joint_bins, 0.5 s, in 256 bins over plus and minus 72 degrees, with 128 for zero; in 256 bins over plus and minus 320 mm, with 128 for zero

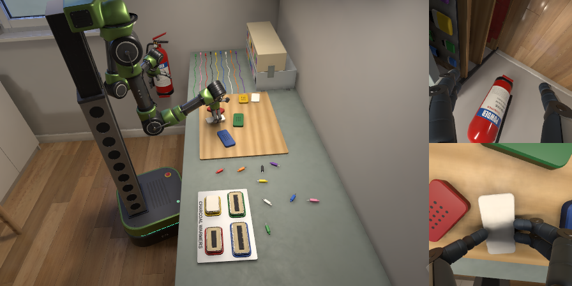R joints 3 -2 113 41 -104 106, 448 -168 883, 0 0 -100, -10 -99 0, 37, tips 0 -27 129, 12 27 131, -12 27 131. L joints 33 -23 128 -28 -111 -35, 282 428 865, 33 34 -88, -94 6 -33, 126, tips 0 75 145, 12 -74 147, -12 -74 147. Torso joints 651. Base. Camera 21 -1331 1813, 25 70 -67, 92 -38 -6

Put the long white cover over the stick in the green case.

148 126 143 130 120 139 44 128 129 127 128 128 128 128 128 128 128 128 128 128 128 128 255 128 128 128 128 128 128 128 128 128 128 128 128 128
